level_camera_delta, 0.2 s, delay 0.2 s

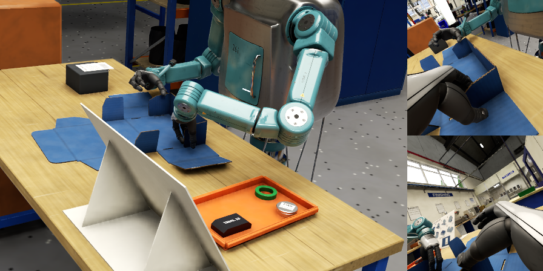R -101 667 1863, 42 14 -90, -80 -40 -44, 67, tips 16 7 123, 21 89 125, 4 89 125. L 25 741 1653, 26 95 15, 50 0 -86, 28, tips 15 -25 125, 22 -68 126, 4 -68 126. Base. Camera 765, 4 40 92, 100 -9 0

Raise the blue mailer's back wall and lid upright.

R501508500500500503514t492486496i500500500m500500500 L483480488500500500501t500500500i500500500m500500500 B500500500
